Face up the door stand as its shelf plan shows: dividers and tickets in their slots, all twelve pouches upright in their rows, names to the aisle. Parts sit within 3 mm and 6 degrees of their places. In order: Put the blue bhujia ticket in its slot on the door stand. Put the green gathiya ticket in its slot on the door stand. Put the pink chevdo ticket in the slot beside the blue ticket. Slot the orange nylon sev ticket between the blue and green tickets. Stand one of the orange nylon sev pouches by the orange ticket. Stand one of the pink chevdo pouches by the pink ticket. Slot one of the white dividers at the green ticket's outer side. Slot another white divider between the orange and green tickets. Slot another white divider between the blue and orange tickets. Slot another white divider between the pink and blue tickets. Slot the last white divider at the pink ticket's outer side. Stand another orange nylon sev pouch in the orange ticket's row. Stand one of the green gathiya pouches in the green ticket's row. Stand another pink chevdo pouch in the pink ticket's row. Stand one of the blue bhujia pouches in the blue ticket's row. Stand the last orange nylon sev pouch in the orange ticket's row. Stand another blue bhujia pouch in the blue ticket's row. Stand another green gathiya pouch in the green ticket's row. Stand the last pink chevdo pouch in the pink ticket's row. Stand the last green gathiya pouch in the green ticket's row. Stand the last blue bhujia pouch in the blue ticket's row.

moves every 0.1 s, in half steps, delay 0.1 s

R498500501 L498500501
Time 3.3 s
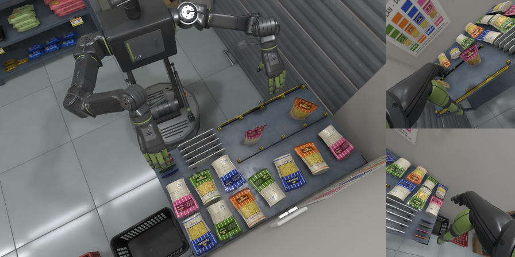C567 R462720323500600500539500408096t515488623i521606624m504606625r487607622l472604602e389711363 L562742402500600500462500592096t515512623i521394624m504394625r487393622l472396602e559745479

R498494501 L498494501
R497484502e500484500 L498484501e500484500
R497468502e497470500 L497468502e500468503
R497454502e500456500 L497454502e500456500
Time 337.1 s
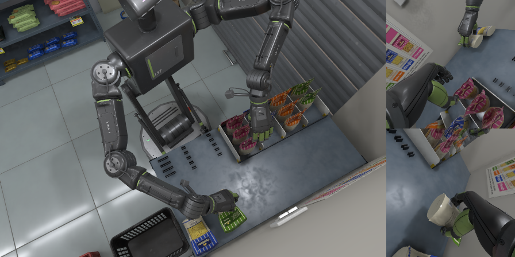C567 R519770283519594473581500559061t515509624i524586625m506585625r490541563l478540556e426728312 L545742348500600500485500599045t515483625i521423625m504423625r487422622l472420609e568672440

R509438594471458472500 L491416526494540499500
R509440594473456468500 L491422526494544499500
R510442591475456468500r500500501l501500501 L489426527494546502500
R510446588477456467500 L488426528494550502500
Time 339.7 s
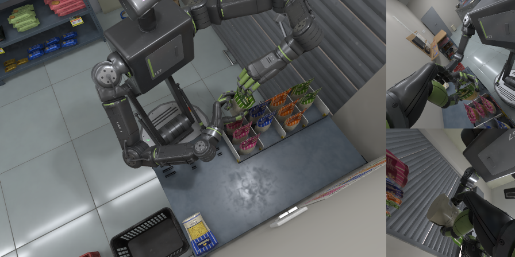C567 R533721366590490543457504590061t516509624i524585625m506585625r490541565l479539559e433753328 L537692368484598492590518539046t515483625i521422625m504423625r487422622l472420609e571677447

L505526504497510502500e504512502
L498534501497506502500l500498500e506518505
L492544499l499498500e508524504
L488556496500502500500e507522503
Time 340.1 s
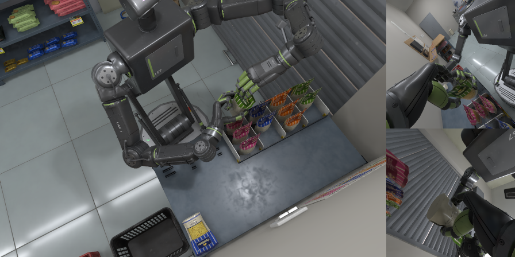C567 R533721366590490543457504590061t516509624i524585625m506585625r490541565l479539559e433753328 L537698368481598490592521533062t515492625i521415625m504415625r487415622l473413609e572680447

L487556495l500499500
L488544496
L492528499
L496512501
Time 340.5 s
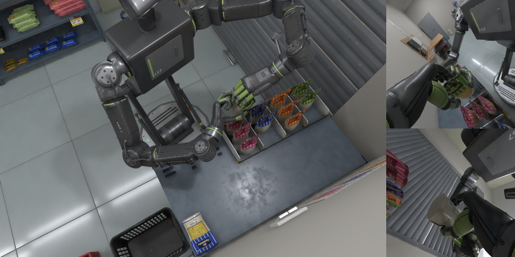C567 R533721366590490543457504590061t516509624i524585625m506585625r490541565l479539559e433753328 L535709367481598491592521532062t515492625i521415625m504415625r487415622l472412609e573685448

hold
hold
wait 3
Lt502487500i501510501m500509501
Lt502480501i502506502m499506503
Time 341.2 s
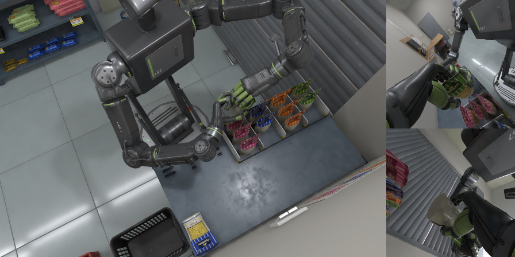C567 R533721366590490543457504590061t516510624i524585625m506585625r490541565l479539559e433753328 L535710367481598491592521532061t515492625i521415625m504415625r487415622l473412609e573685448

Lt501481501i502506502m499507503
Lt501482499i501506501m499508501
Lt502484499i500508501m500510500
Lt502489499i500508500m500511499
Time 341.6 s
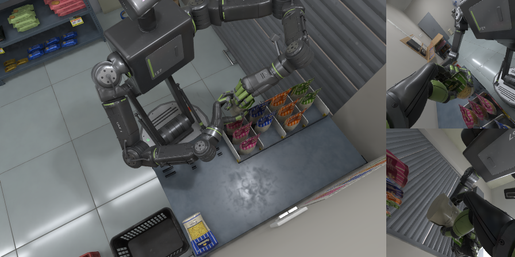C567 R533721366590490543457504590061t516510624i524585625m506584625r490541565l479539559e433753328 L535710367481598491592521532027t517467625i523425627m503427628r487415622l473412609e573685448

Li499510499m501511498
Li499511498m501511497
Li499510499m501511497
Li499509498m501510497
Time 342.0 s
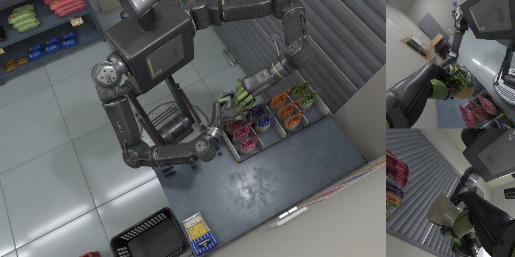C567 R533721366590490543457504590060t515510624i524585625m506584625r490541565l479539559e434753328 L535710367481598491592521532010t518462625i522436627m504439626r487415622l473412609e573685448

Lt500497499i499510498
Li499509498
hold
hold
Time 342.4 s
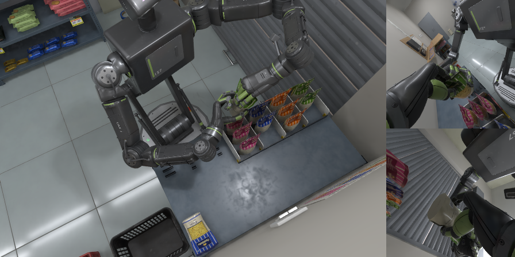C567 R533721366590490543457504590060t515510624i524585625m506584625r490541565l479539559e434753328 L535710367481598491592521532003t518463625i521444626m505445625r487415622l473412609e573685448

hold
Rt499500500i500501500m500501500
Rt499493501i500507501m500507501r500500501l500500501
Rt500485501i500512501m500514501
Rt500484500i500513500m500515500
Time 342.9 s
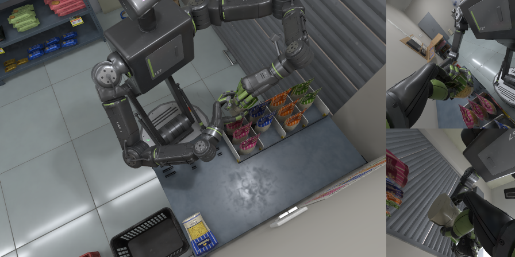C567 R533721366590490543457504590065t515507625i524588626m506587626r490541565l479539559e434753328 L535710367481598491592521532002t518463625i521445625m505446624r487415622l473412609e573685448

R498500501m500510499
Ri500504499
R491498497 L497500502
R475494488
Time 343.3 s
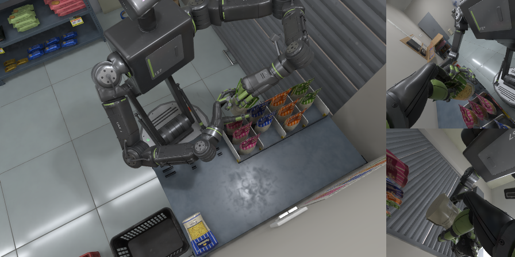C567 R533721366590490543457504590095t515492624i524601626m506602625r490541566l479539559e434753328 L535710367481598491592521532002t518463625i521445625m505446624r487415622l473412609e573685448

R459490483
R450490477
R453492474500502503500e457492484 L500492500500498500500
R467500474497506507500e460488481 L504476502500496500500
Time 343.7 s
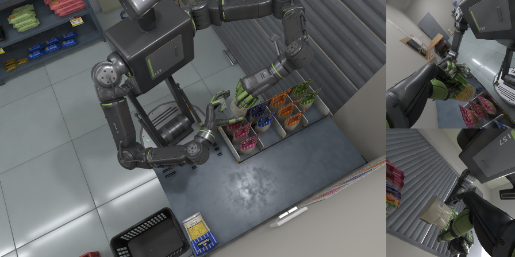C567 R525720362590490543457504590095t515492624i524602625m506602625r490541566l479539559e427753326 L535710367481598491592521532002t518462625i521445625m505446624r487415622l473412609e573685448

R477506467495514511500 L516462506500492500500
R480516453494522519500 L534454510500482497500
R475524437492530527500 L558452513502470496500
R471532423490536534500 L580458517504458495500e495476542
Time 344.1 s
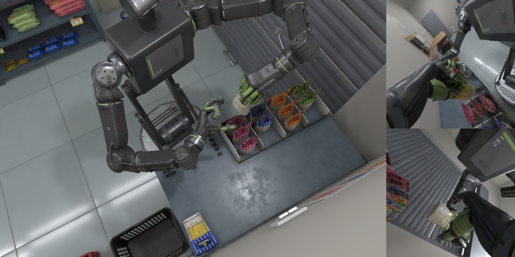C567 R520722353594500534466503594096t515492624i524602625m506602625r490541566l479539559e418750322 L539703368482598490590520539002t518462625i521445625m505447624r487415622l473412609e573683450

R470536416493540539500 L597468520505448494500e495480549
R471538413497542541500 L605480522505444494500e497492548
R474536413499542540500 L607494520507444495500e497496541
R474538411501544540500 L610504521507444495500e496498537
